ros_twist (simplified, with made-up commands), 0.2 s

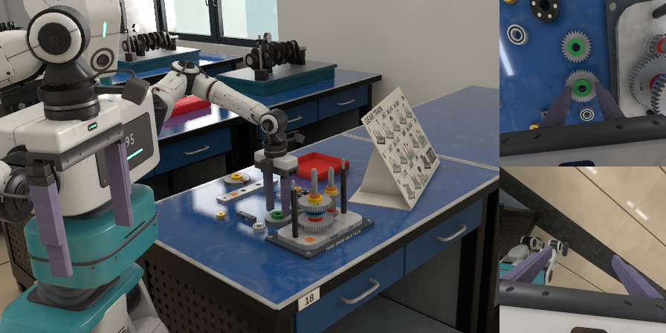R 333 -384 398, 0 0 -100, 0 -100 0, 128. L 281 512 37, 0 0 -100, 88 -47 0, 52. Base. Camera 769 -944 731, -34 88 -34, 94 34 -6

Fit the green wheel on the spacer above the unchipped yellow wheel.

right_twist: {linear: {x: 0.000, y: 0.000, z: 0.000}, angular: {x: 0.00, y: 0.00, z: 0.00}}
right_gripper: {position: 0.128}
left_twist: {linear: {x: -0.001, y: 0.000, z: -0.033}, angular: {x: 0.00, y: 0.00, z: 0.00}}
left_gripper: {position: 0.052}
cmd_vel: {linear: {x: 0.000, y: 0.000}, angular: {z: 0.00}}
